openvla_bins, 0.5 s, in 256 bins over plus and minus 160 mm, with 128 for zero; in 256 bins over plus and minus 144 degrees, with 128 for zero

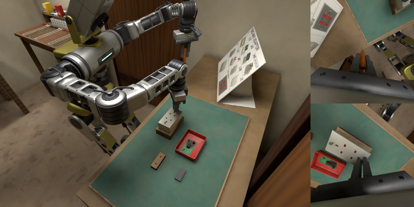R 93 21 804, 5 73 68, -20 -66 72, 6. L 148 -245 886, 5 73 69, -97 20 -14, 15. Base. Camera 668, -5 -73 -68

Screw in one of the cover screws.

128 128 128 131 169 166 0 128 128 128 128 128 128 0 128 128 128
